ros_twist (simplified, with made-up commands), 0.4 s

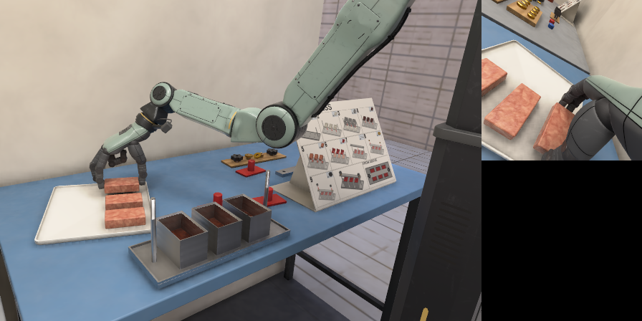R 641 299 42, 1 2 -100, 42 91 2, 86, tips 20 3 149, 31 108 150, 8 108 150, -13 50 70. Base. Camera -244 704 448, 68 -66 -33, -68 -73 6

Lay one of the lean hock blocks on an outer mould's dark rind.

twist: {linear: {x: -0.077, y: -0.039, z: 0.110}, angular: {x: 0.00, y: 0.00, z: 0.00}}
gripper: {position: 0.071}
thumb: {thumb_x: 0.000, thumb_y: 0.000, thumb_z: 0.000}
index: {index_x: 0.000, index_y: 0.000, index_z: 0.000}
middle: {middle_x: 0.000, middle_y: 0.000, middle_z: 0.000}
ring: {ring_x: 0.000, ring_y: 0.003, ring_z: -0.006}
cmd_vel: {linear: {x: 0.000, y: 0.000}, angular: {z: 0.000}}
